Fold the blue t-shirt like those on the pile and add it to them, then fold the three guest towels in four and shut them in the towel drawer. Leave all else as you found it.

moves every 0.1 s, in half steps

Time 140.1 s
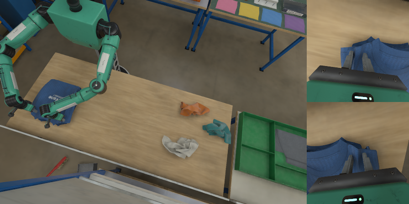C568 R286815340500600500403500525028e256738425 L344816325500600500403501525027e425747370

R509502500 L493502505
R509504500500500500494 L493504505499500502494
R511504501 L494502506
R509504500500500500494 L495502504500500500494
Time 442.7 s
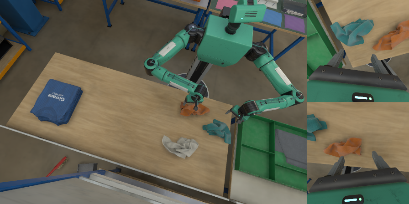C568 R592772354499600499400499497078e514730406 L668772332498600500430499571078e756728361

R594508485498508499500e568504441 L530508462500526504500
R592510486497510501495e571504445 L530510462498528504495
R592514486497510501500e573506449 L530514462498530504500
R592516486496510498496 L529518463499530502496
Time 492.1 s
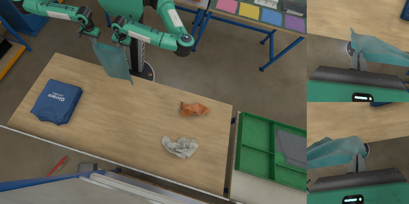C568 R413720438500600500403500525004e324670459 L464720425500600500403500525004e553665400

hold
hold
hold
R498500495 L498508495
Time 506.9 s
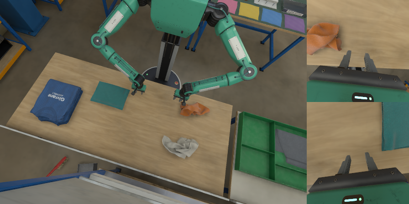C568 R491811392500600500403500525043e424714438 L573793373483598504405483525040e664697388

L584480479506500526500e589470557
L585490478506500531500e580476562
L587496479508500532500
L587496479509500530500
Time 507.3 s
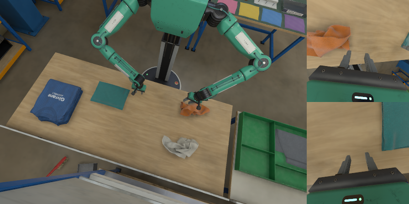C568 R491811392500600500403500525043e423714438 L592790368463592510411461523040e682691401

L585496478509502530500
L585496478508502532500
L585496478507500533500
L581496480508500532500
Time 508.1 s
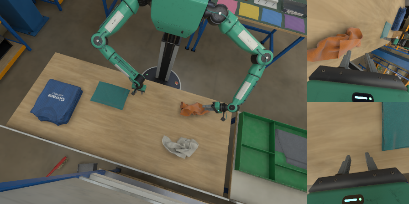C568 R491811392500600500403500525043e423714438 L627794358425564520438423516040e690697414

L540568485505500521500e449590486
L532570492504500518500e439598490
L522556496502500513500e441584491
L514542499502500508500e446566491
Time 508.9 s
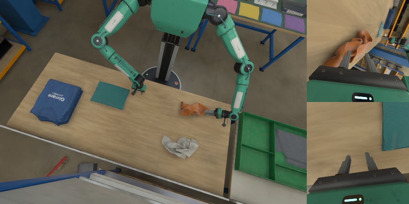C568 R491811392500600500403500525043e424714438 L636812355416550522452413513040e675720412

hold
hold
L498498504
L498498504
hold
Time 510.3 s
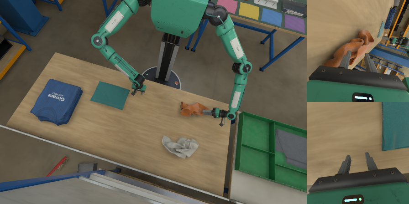C568 R491811392500600500403500525043e423714438 L632815357416550522452413513040e674724414

L467512514
L466512513
L466510513
L467506511
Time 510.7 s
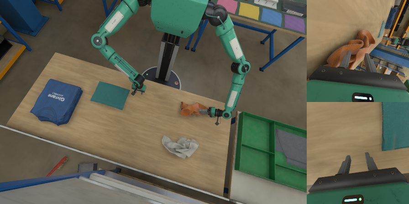C568 R491811392500600500403500525043e423714438 L624818360416550522452413513040e674726415

L469504511
L475502509
L480500507
hold
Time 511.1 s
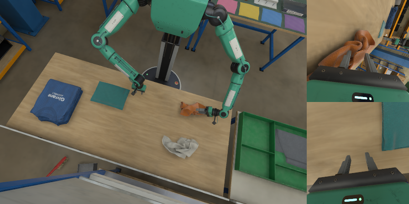C568 R491811392500600500403500525043e424714438 L620819361416550522452413513040e674727416

L496498503
hold
hold
L496498503500500500484
L494498503500500500471
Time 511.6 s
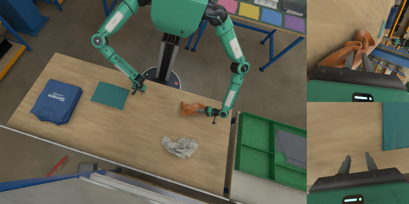C568 R491811392500600500403500525043e424714438 L619819361416550522452413513014e673727416

hold
L496496503
L496496503500500500495
L499498502500500500495
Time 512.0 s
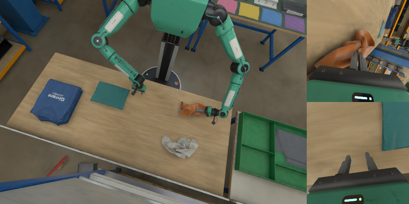C568 R491811392500600500403500525043e424714438 L618819361416550522452413512004e673727416

L499498502
hold
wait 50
L498480504497500496500
L496462507498500492500
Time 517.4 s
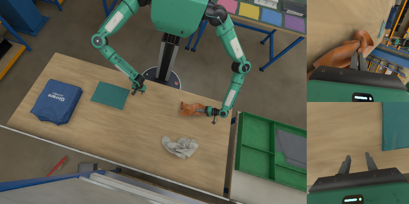C568 R491811392500600500403500525043e424714438 L618818361416550522451414513004e675726417

L496444507498500487500
L494430511496500486500e551436507
L492418511495500484500
L489414512496500482500
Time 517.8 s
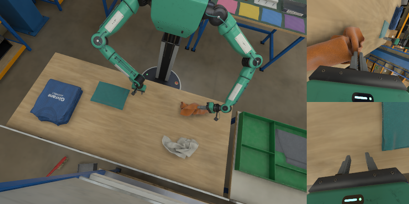C568 R492811392500600500403500525043e424714438 L617801363424561520441421515004e686712419

L487412511496500482500
L486414513496500482500
L482414513494500481500
L479414514494500481500
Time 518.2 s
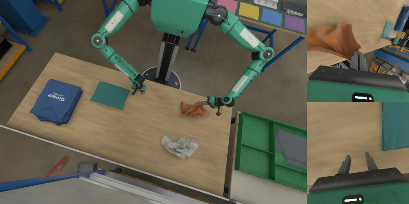C568 R491811392500600500403500525043e424714438 L613783365433572517430431518003e695697422

L476416514496500482500
L475416513496500482500
L472416514496500482500
L471418516496500482500
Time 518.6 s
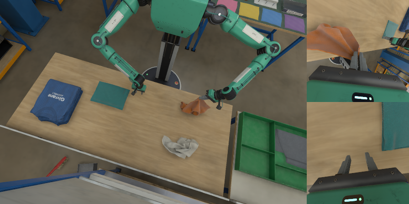C568 R491811392500600500403500525043e424714438 L608765367444582514421442520003e698688423

L469418515494502481500
L469418515494502481500
L469418515496500482500e493486480
L469418515496500482500e487490473
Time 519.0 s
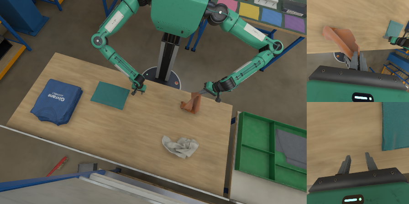C568 R491811392500600500403500525043e424714438 L602747369456589511414455522003e698684421

L469416515496500482500e483496468
L469416515497500485500e479496464
L469416515496500486500e477498463
L470416513496500486500e471502457
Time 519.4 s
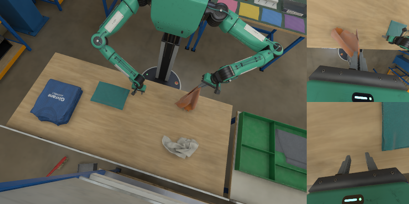C568 R491811392500600500403500525043e424714438 L596731371466594508409465523003e695682415

L470416513497500485500e465496447
L469416515497502485500
L465416515497502485500
L462418516497500485500
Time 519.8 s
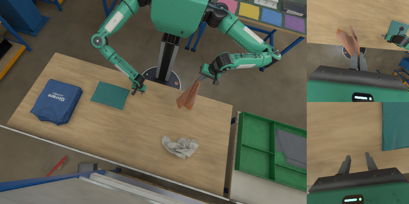C568 R491811392500600500403500525043e423714438 L589713374477597506406476525003e686680403

L459422517497500485500
L454424518497500485500
L446432521497500485500e422458430
Re504498497 L437440520497500485500e424426438
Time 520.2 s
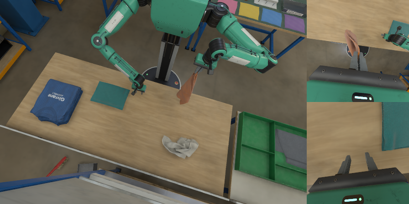C568 R491811392500600500403500525043e424714438 L578695377489599503404489525003e672674388

L429448523496500486500e426406448
L426456524496500491500e423414458
L428464525498500492500e420432463
L431472522499500493500e425440471
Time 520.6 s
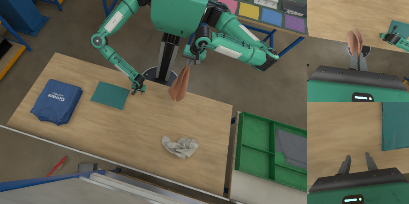C568 R491811392500600500403500525043e424714438 L564688381497600501403497525003e655656378

L445480518498500495500e441456479
L461486513e453476486
L479492509
L495496504500500500500
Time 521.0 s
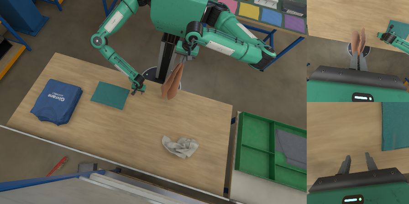C568 R491811392500600500403500525043e424714438 L554685383500600500403500525003e645649375

L503498504
hold
hold
hold
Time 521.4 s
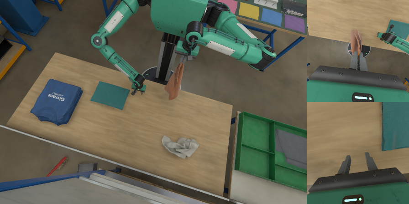C568 R491811392500600500403500525043e424714438 L554685383500600500403500525003e645649375

hold
L502498501
hold
hold
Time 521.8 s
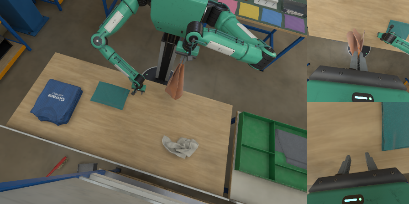C568 R491811392500600500403500525043e424714438 L555685383500600500403500525003e645649375

hold
hold
hold
hold
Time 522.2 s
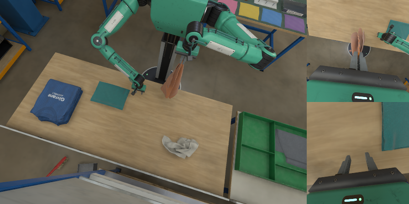C568 R491811392500600500403500525043e424714438 L554685383500600500403500525003e645649375

hold
hold
hold
hold
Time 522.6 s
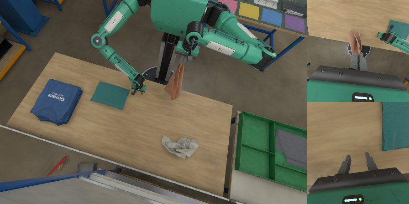C568 R491811392500600500403500525043e424714438 L555685383500600500403500525003e645649375

hold
hold
hold
hold
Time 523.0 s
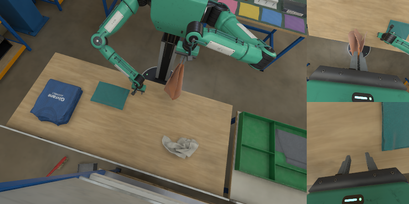C568 R491811392500600500403500525043e424714438 L554685383500600500403500525003e645649375

hold
hold
hold
hold
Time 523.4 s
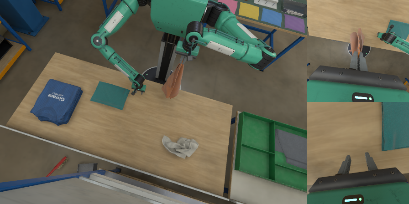C568 R491811392500600500403500525043e424714438 L554685383500600500403500525003e645649375

hold
hold
hold
hold
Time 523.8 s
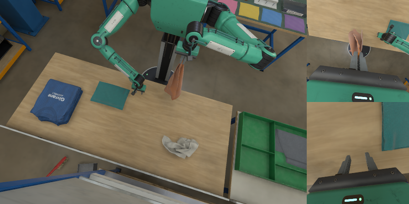C568 R491811392500600500403500525043e424714438 L554685383500600500403500525003e645649375

hold
hold
hold
hold
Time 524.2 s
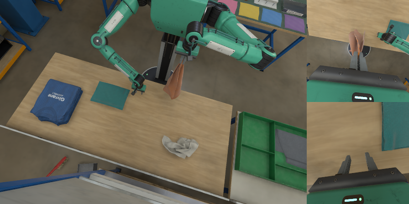C568 R491811392500600500403500525043e424714438 L554685383500600500403500525003e645649375

hold
hold
hold
hold
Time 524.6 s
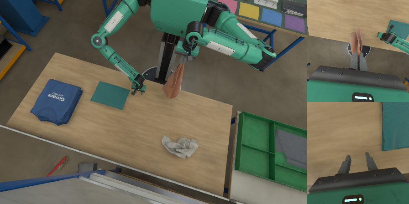C568 R491811392500600500403500525043e424714438 L554685383500600500403500525003e645649375

hold
hold
hold
hold
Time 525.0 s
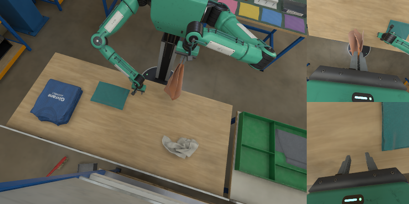C568 R491811392500600500403500525043e424714438 L554685383500600500403500525003e645649375

hold
hold
hold
hold
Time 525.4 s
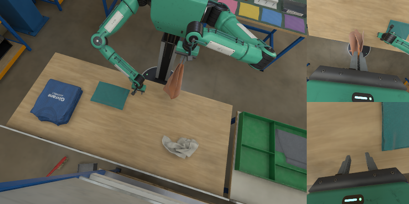C568 R491811392500600500403500525043e424714438 L554685383500600500403500525003e645649375

hold
hold
hold
hold
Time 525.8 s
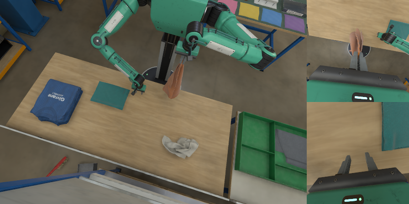C568 R491811392500600500403500525043e424714438 L554685383500600500403500525003e645649375

hold
hold
hold
hold
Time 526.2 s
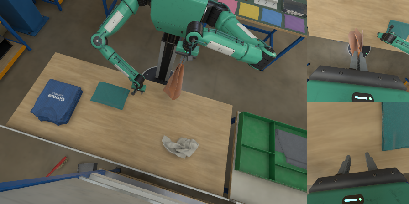C568 R491811392500600500403500525043e424714438 L554685383500600500403500525003e645649375

hold
hold
hold
hold
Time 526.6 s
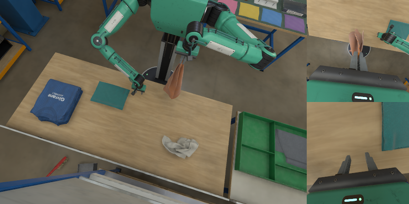C568 R491811392500600500403500525043e424714438 L554685383500600500403500525003e645649375

hold
hold
hold
hold
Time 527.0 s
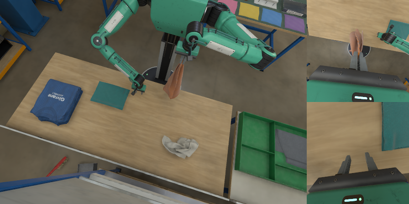C568 R491811392500600500403500525043e424714438 L554685383500600500403500525003e645649375

hold
hold
hold
hold
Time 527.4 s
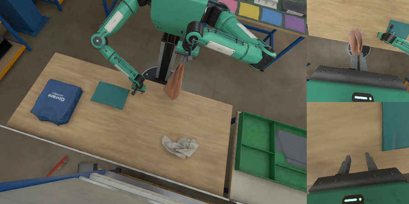C568 R491811392500600500403500525043e424714438 L554685383500600500403500525003e645649375

hold
hold
hold
hold
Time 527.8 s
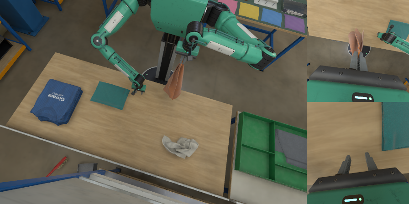C568 R491811392500600500403500525043e424714438 L554685383500600500403500525003e645649375

hold
hold
hold
hold
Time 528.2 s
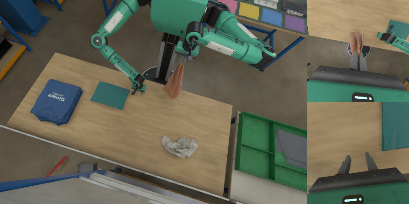C568 R491811392500600500403500525043e424714438 L554685383500600500403500525003e645649375

hold
hold
hold
hold
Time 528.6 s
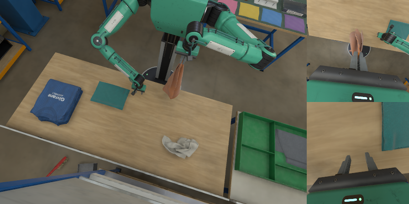C568 R491811392500600500403500525043e424714438 L554685383500600500403500525003e645649375

hold
hold
hold
hold
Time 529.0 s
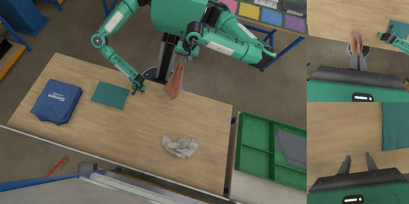C568 R491811392500600500403500525043e424714438 L554685383500600500403500525003e645649375

hold
hold
hold
hold
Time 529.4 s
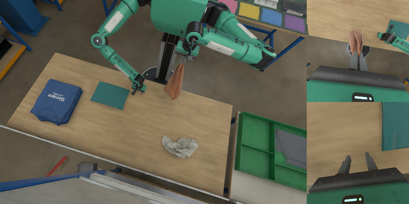C568 R491811392500600500403500525043e424714438 L554685383500600500403500525003e645649375

hold
hold
hold
hold
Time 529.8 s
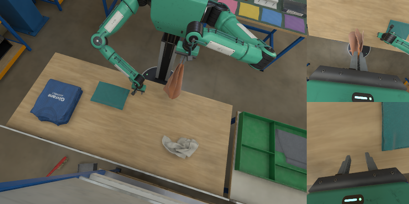C568 R491811392500600500403500525043e424714438 L554685383500600500403500525003e645649375

hold
hold
hold
hold
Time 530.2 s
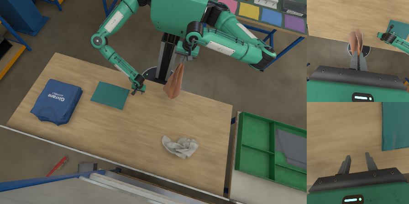C568 R491811392500600500403500525043e424714438 L554685383500600500403500525003e645649375

hold
hold
hold
hold
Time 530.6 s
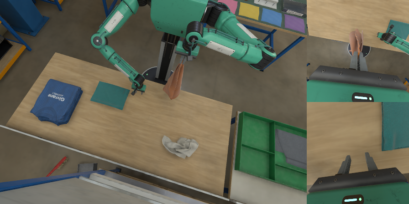C568 R491811392500600500403500525043e424714438 L554685383500600500403500525003e645649375

hold
hold
hold
hold
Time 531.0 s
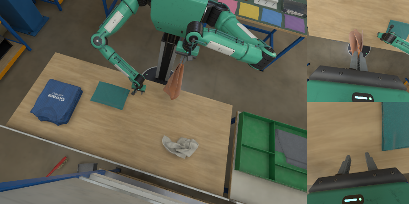C568 R491811392500600500403500525043e424714438 L554685383500600500403500525003e645649375

hold
hold
hold
hold
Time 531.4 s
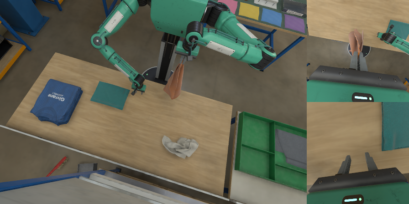C568 R491811392500600500403500525043e424714438 L554685383500600500403500525003e645649375

hold
hold
hold
hold
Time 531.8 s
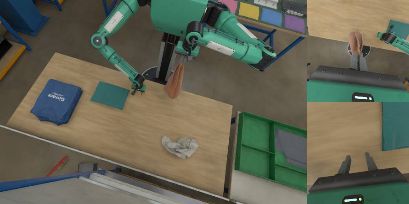C568 R491811392500600500403500525043e424714438 L554685383500600500403500525003e645649375

hold
hold
hold
hold
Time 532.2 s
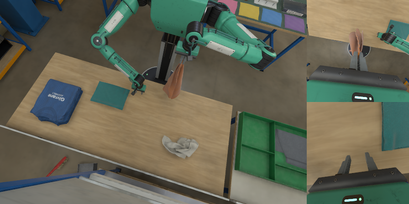C568 R491811392500600500403500525043e424714438 L554685383500600500403500525003e645649375

hold
hold
hold
hold
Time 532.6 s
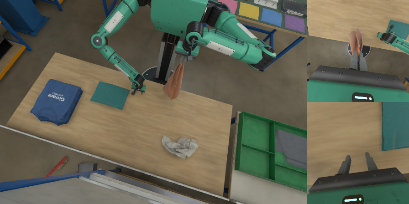C568 R491811392500600500403500525043e424714438 L554685383500600500403500525003e645649375

hold
hold
hold
hold
